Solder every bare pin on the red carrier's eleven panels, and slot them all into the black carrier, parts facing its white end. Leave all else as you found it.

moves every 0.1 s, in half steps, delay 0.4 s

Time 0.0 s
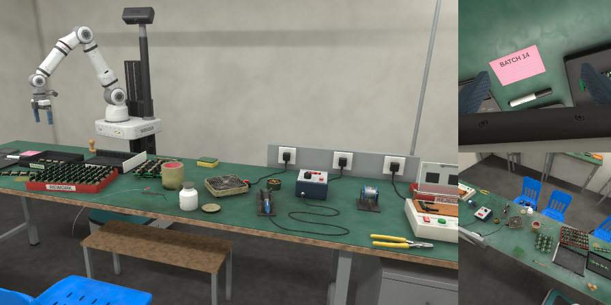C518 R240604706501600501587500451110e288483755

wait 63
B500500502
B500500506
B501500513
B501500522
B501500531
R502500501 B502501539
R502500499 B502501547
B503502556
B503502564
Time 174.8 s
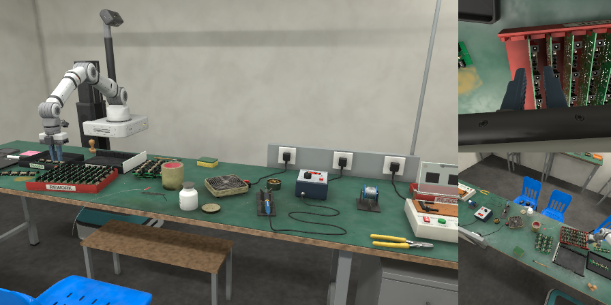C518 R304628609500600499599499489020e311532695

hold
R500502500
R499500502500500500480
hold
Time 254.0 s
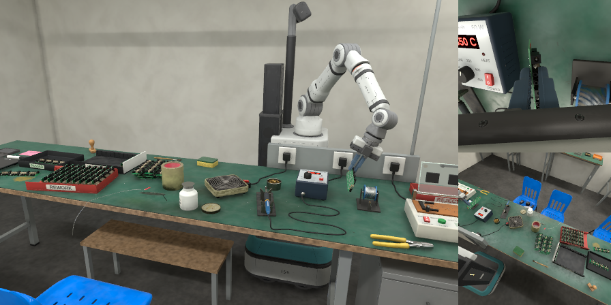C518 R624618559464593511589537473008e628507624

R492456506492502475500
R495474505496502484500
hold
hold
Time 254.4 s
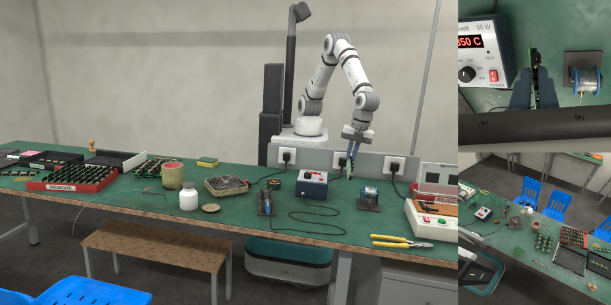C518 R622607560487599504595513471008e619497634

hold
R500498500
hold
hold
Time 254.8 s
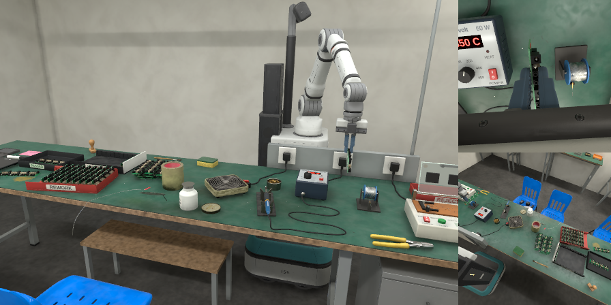C518 R620601561500600500595500470008e615493639

hold
hold
hold
hold
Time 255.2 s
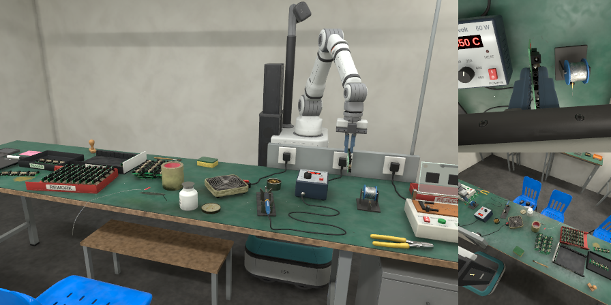C518 R620601561500600500595500470008e615493639

hold
B499500500
B497500500
B495500500
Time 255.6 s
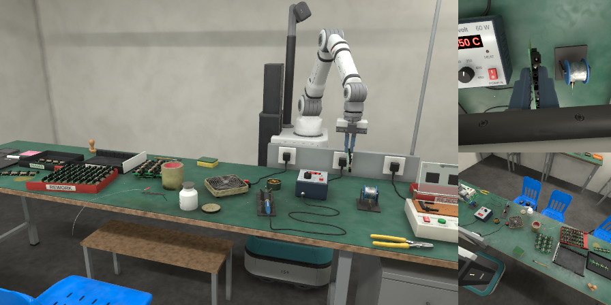C518 R620601561500600500595500470008e615493639

B492500500
B489500500
B487500500
B485500499
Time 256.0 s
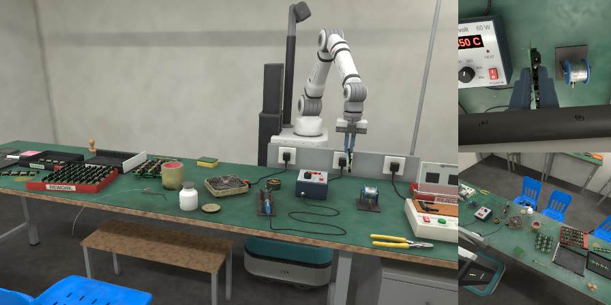C518 R620601561500600500595500470008e615493639

B482500499
B480500499
B477500499
B475500499
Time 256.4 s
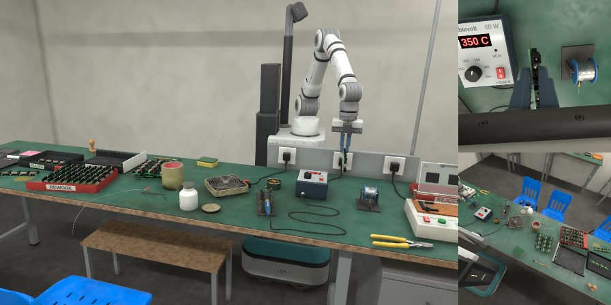C518 R616601562500600500595500470008e611493640

B473500498
B470500498
B468500498
B466500497
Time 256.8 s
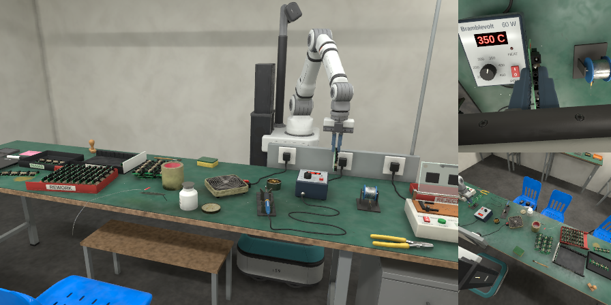C518 R608601565500600501595500470008e602493643

B464500497
B461500497
B459501496
B458501496
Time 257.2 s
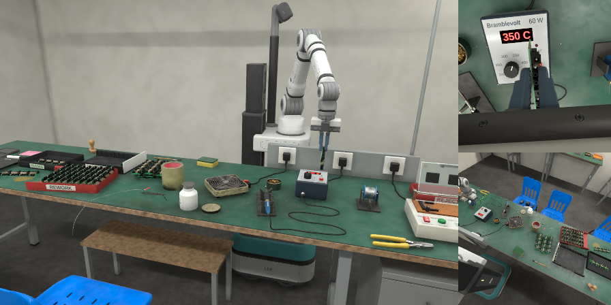C518 R595601568500600500595500470008e590493646

B457501497
B454501498
B452501498
B451500498
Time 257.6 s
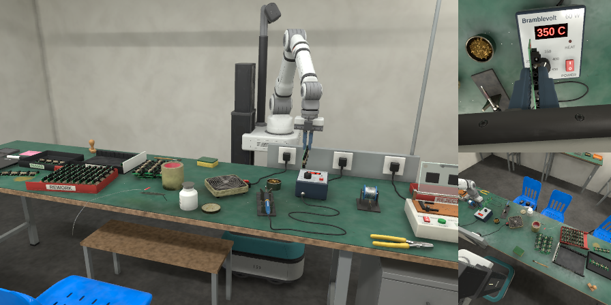C518 R579601572500600500595500470008e574493651

B450500498
B448500498
B446501498
B445501498
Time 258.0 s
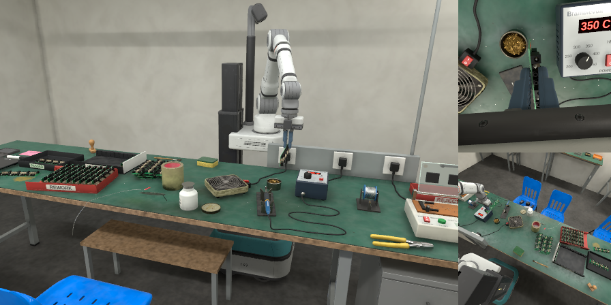C518 R560601578500600501595500469008e555493656

B445500498
B443500499
B442500498
B441500498
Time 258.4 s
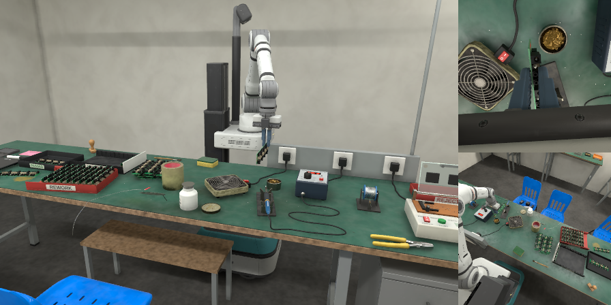C518 R538601584500600501595500469008e534493662

B441500498
B440501498
B439501497
B439500499
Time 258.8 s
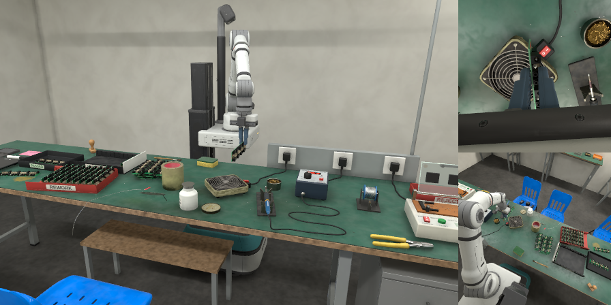C518 R514601591500600500595500469008e510493669

B438500499
B438500498
B438500498
B438500498
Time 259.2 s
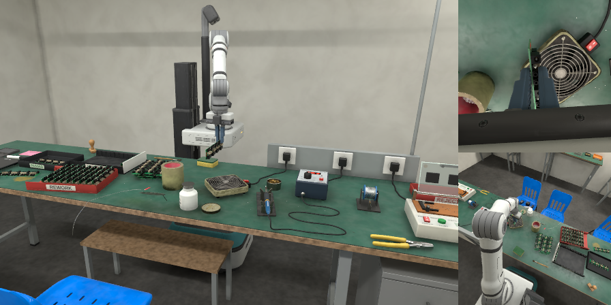C518 R489601598500600501595500468008e485493676

B438500498
B438500498
B438500497
B439501497
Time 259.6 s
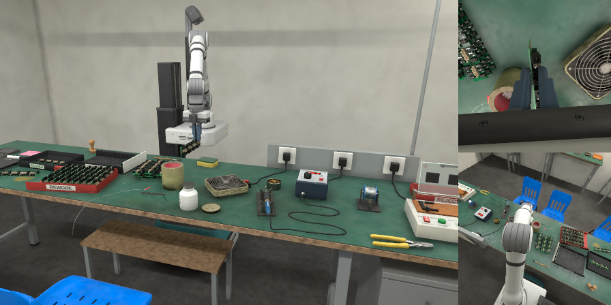C518 R463601606500600500595500468008e460493684

B439501497
B440501499
B441500499
B441500499
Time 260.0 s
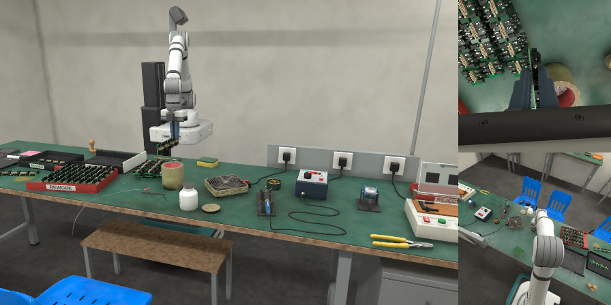C518 R438601613500600500595500468008e434493692

B442500499
B443500498
B444501498
B445501498
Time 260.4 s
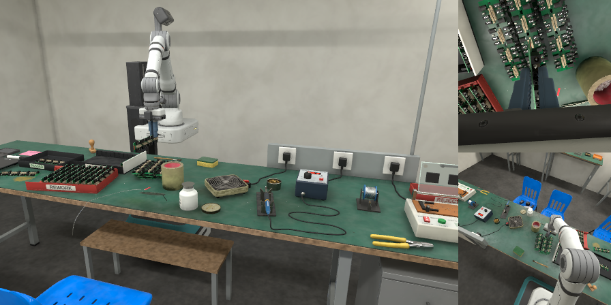C518 R412601621500600500594500467008e409493699

B447500500
B448500501
B449500500
B451500500
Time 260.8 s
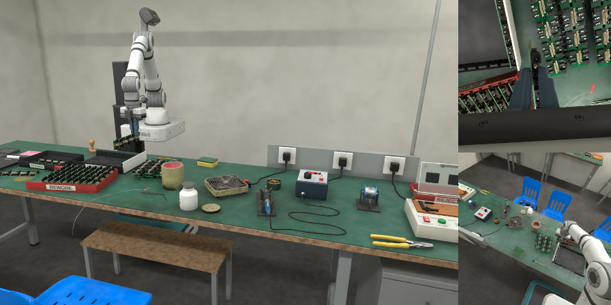C518 R388601628500600500594500466008e385493706

B452500499
B454500499
B456500498
B458500498
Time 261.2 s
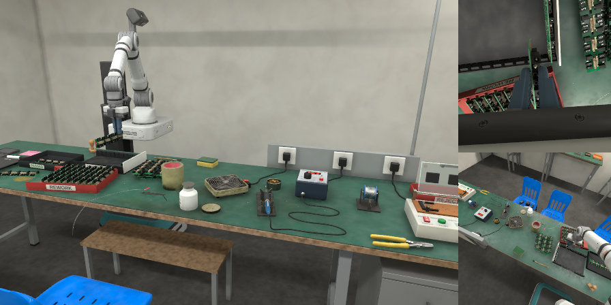C518 R366601635500600500594500466008e364493713

B459500498
B461501498
B464501498
B466501500
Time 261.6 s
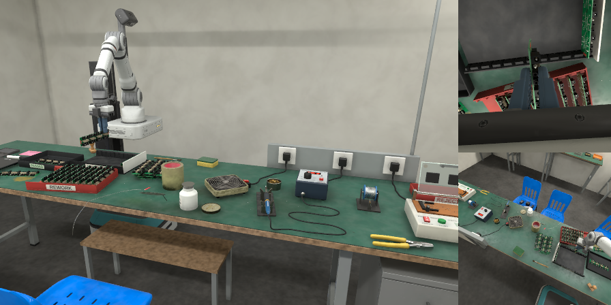C518 R347601641500600500594500466008e345493719

B468501501
B470501501
B472500501
B474501501
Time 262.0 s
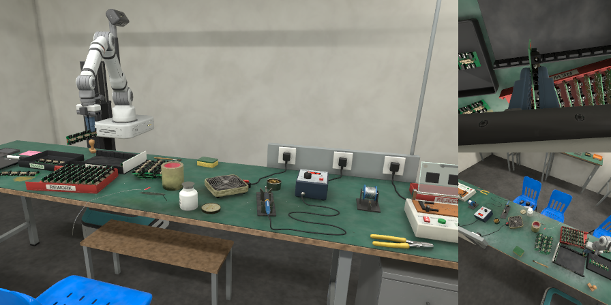C518 R330601646500600500594500466008e329493724

B477500501
B480500502
B482500502
B484500502
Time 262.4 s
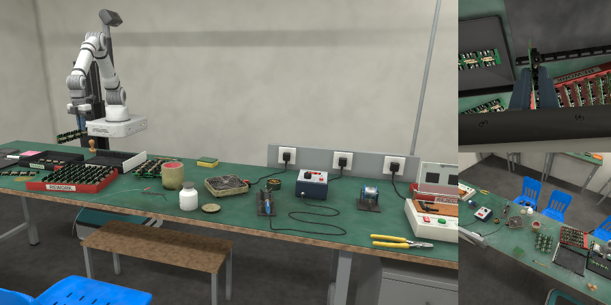C518 R318601650500600500594500465008e316493728

B486500502
B489500501
B492500501
B495500501
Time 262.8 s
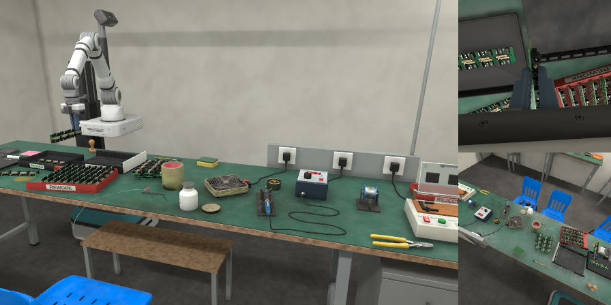C518 R309601653500600500594500465008e308493731

B497500501
hold
hold
hold
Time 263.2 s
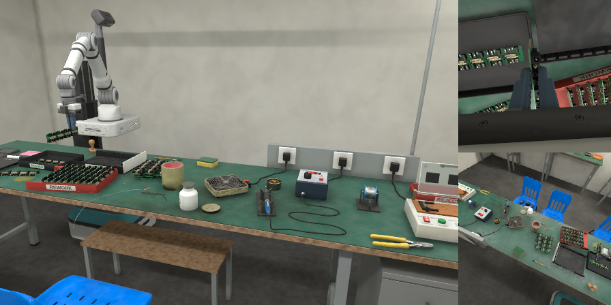C518 R304601654500600500594500465008e303493733

B500500500
hold
hold
hold
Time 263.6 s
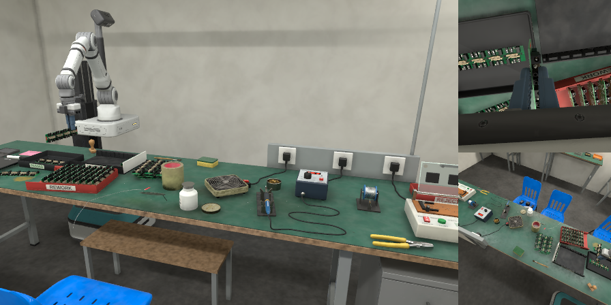C518 R304601655500600500594500465008e302493733

R531502502
R562504502500498500500
R590504504
R600504505
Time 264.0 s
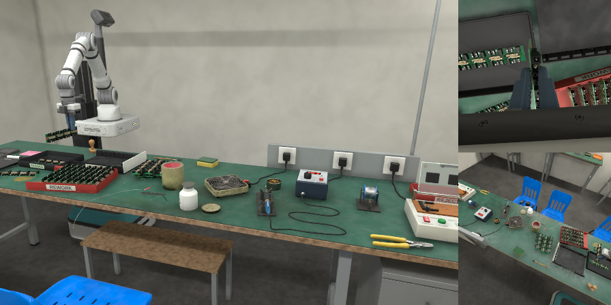C518 R303601655500600500594500465008e302493733

R606506506501498498500
R606508506499496498500
R606506506
R606504506500498500500
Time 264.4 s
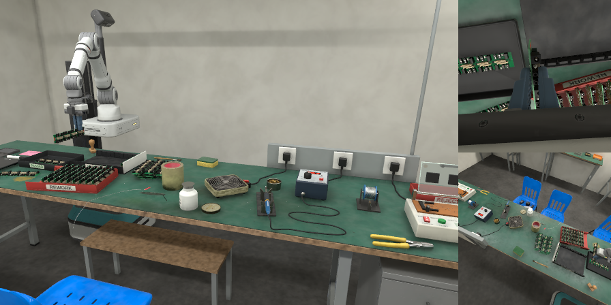C518 R315602655499600501594501466008e307493733

R607506505500498500500
R605512504
R602522505499498498500
R596538506
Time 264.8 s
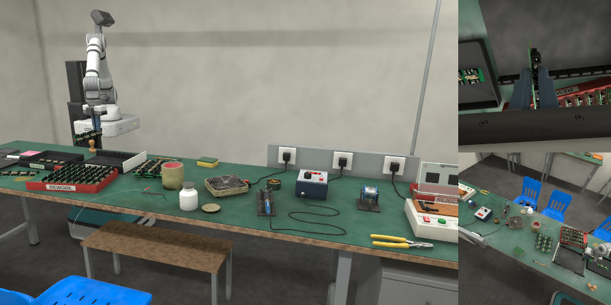C518 R337603657500600500595500468008e317494733

R584560504501498498500
R570574503
R551570502
R537552502498498499500
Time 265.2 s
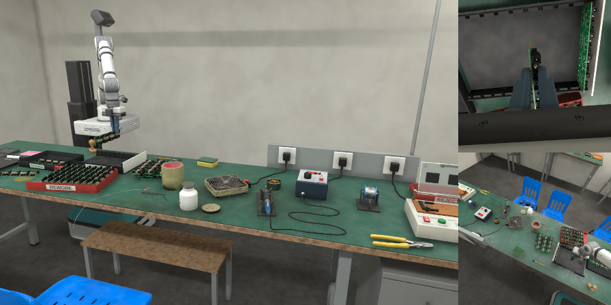C518 R360606658500600500595501469008e328499731

R518528503
R506508502
hold
hold
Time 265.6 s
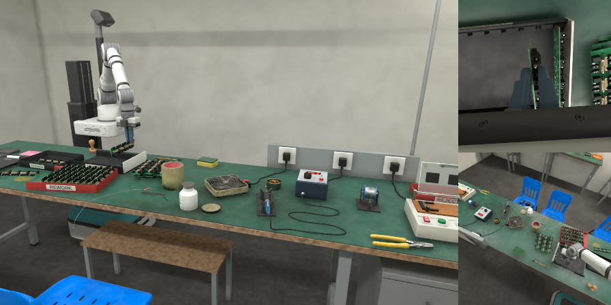C518 R375620659500600501595500470008e338508725

hold
hold
hold
hold
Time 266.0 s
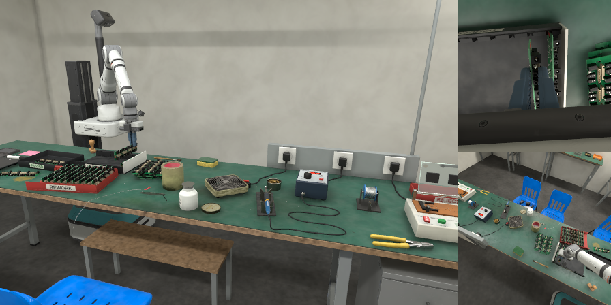C518 R377624660500600500596500470008e340510724

hold
hold
hold
hold
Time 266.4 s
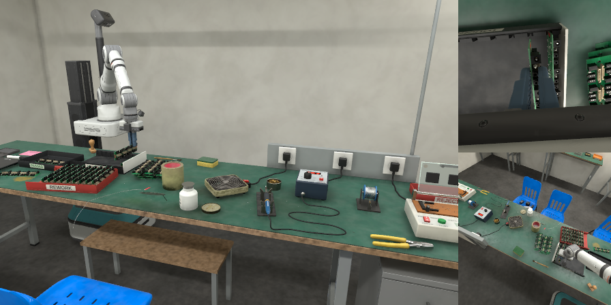C518 R377624660500600500596500470008e340510724

hold
hold
hold
hold
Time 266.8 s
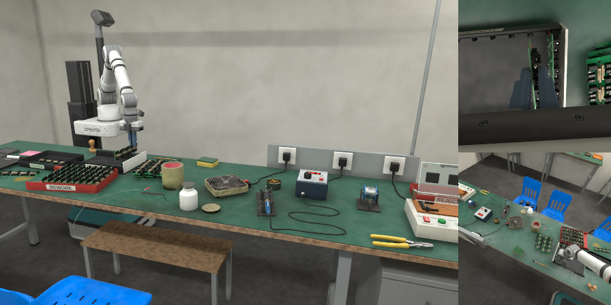C518 R377624660500600500596500470008e340510724

hold
hold
hold
hold
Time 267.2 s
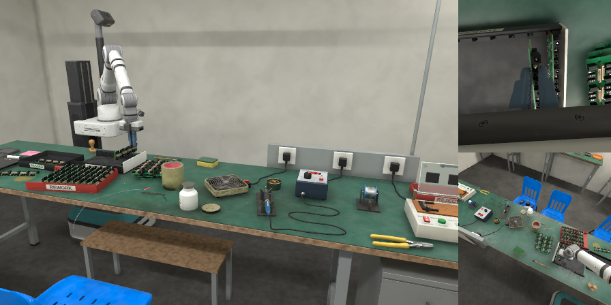C518 R377624660500600500596500470008e340510724

hold
hold
hold
hold
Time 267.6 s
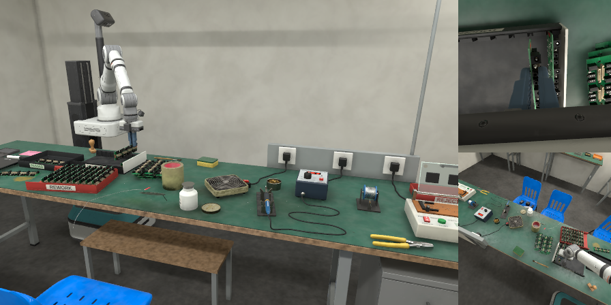C518 R377624660500600500596500470008e340510724

hold
hold
hold
hold
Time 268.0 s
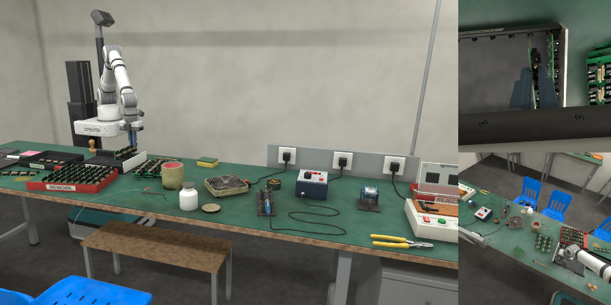C518 R377624660500600500596500470008e340510724

hold
hold
hold
hold
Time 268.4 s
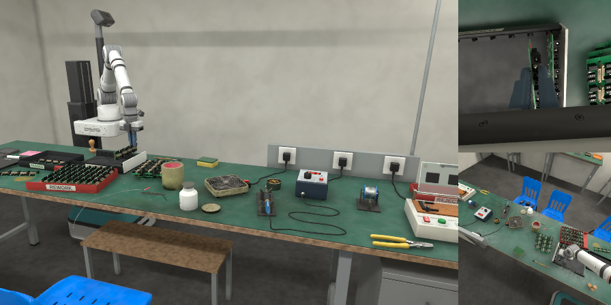C518 R377624660500600500596500470008e340510724

hold
hold
hold
hold
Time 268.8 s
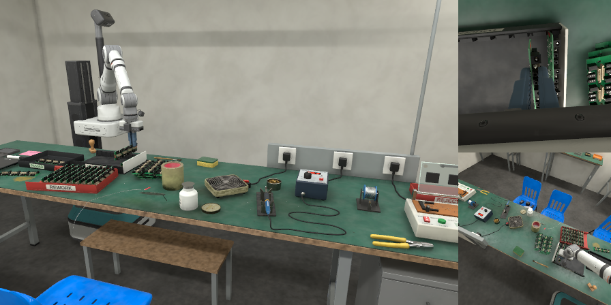C518 R377624660500600500596500470008e340510724

hold
hold
hold
hold
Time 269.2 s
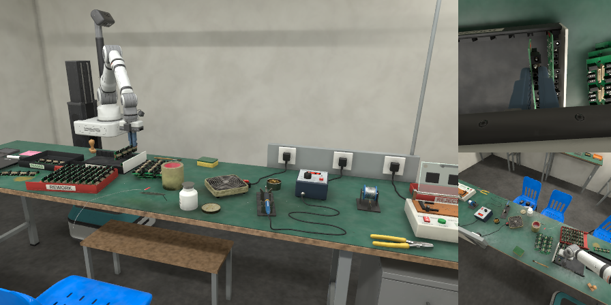C518 R377624660500600500596500470008e340510724

R500520500
R499540502500502500500
R499542502
R500530500
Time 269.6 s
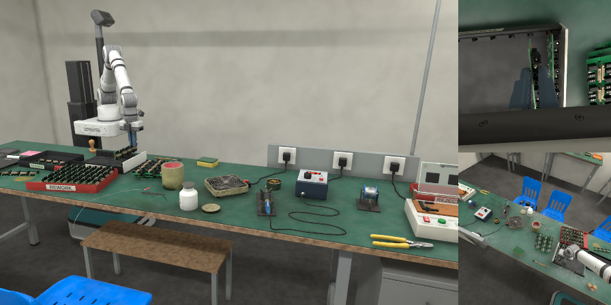C518 R377624660500600500596500470008e340510724

R500524500
R500522500
R500522500
R500522500
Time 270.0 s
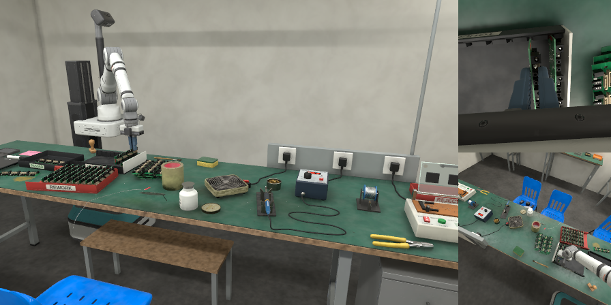C518 R377630660500600500595500470008e341513722

R500514500
hold
hold
hold
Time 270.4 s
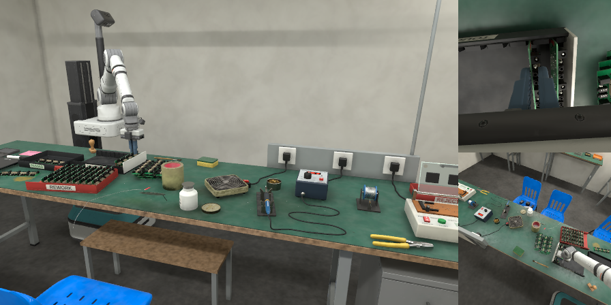C518 R377635660500600500595500470008e342515720

hold
hold
R498502499500500500510
R498502499500500500509
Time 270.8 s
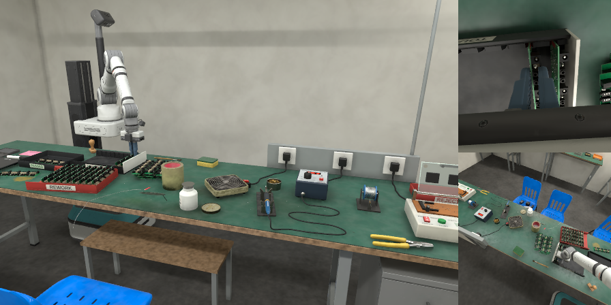C518 R377637660500600500595500470008e342516720

hold
R500500500
R500488500
R500460500
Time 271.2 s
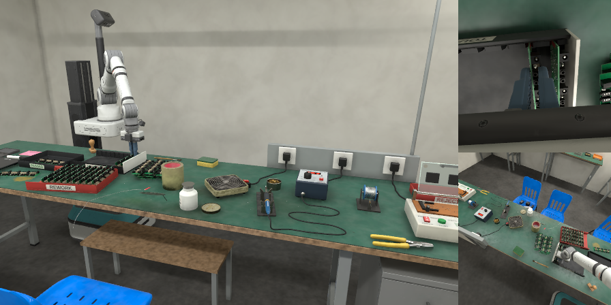C518 R377637660500600500595500470008e342516720

R497432497498498499500
R490416491497492497500
R479422480493484496503
R468448466489476495500
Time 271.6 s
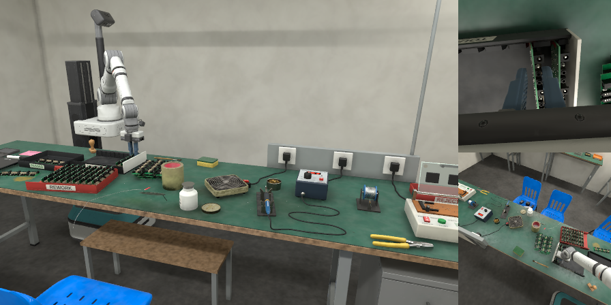C518 R377636660500600500595500470017e342516720

R461474460487470494500
R460490458485468494500
R458494457484468491500
R458496457484468491500
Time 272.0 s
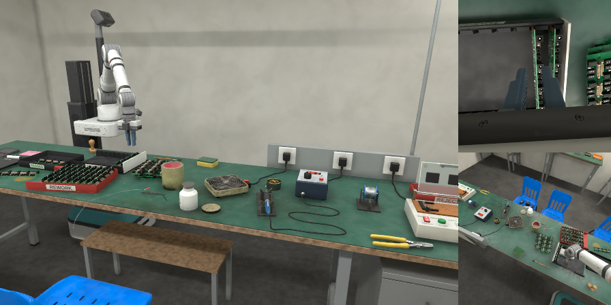C518 R375621657502600497597497476017e337508725

R458494457483468493500
R460494458485468494500
R459494460485468494500
R457496459484468491500
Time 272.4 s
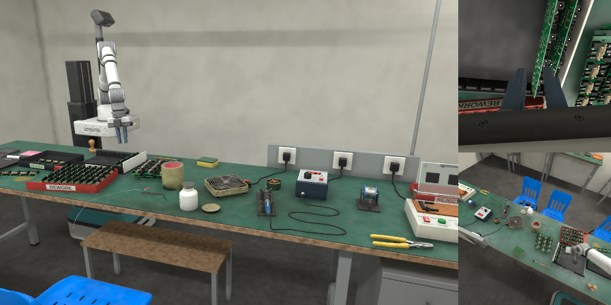C518 R367617649509599488600490499020e330505725

R459496460484468491500
R459494460485468494500
R460494458485468494500
R459494460484468491500
